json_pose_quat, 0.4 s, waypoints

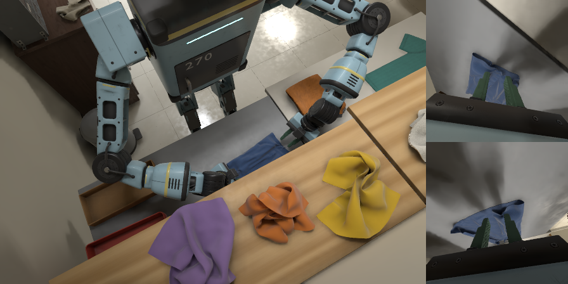R 397 -89 48, -12 49 -86, -99 -8 9, 30. L 373 168 49, -8 -47 -88, 93 28 -23, 30. Base. Camera 610 -234 1045, -35 13 -93, 47 88 -6
{"right": {"position": [0.397, -0.089, 0.048], "rotation": [0.142, -0.702, 0.663, 0.218], "gripper": 0.030}, "left": {"position": [0.373, 0.168, 0.049], "rotation": [0.104, 0.558, 0.793, -0.221], "gripper": 0.030}, "base": [0.000, 0.000, 0.000]}

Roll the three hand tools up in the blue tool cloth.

{"right": {"position": [0.413, -0.081, 0.060], "rotation": [0.147, -0.833, 0.523, 0.104]}, "left": {"position": [0.374, 0.163, 0.058], "rotation": [0.116, 0.740, 0.649, -0.134]}}
